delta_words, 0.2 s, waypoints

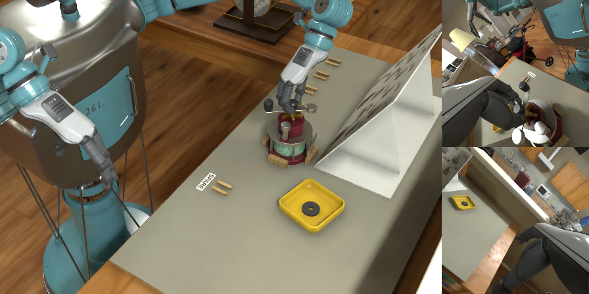R -247 629 641, 0 100 0, 83 0 -55, 96, tips 15 -12 123, 21 106 124, 4 106 125. L 143 780 984, 1 100 1, 65 -2 76, 22, tips 15 -29 125, 24 -66 125, 7 -67 126. Base. Camera 944, -2 68 73, 100 3 0

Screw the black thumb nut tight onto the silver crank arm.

R right 0 tipaway 0t500500500 L up 1 tipnear 1 ccw 29 open 8t500504500i500495500m500497500 B500500500
